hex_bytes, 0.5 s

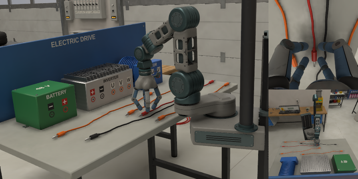R 27 545 1637, 0 100 0, 6 0 -100, 42, tips 0 -30 158, 30 0 158, 0 30 158, -30 0 158. Base. Camera 1431, -2 27 96, 100 6 0

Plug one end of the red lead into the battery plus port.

82D7EF88A7E58097C8BCB800800800800800800800800800800800800800800800
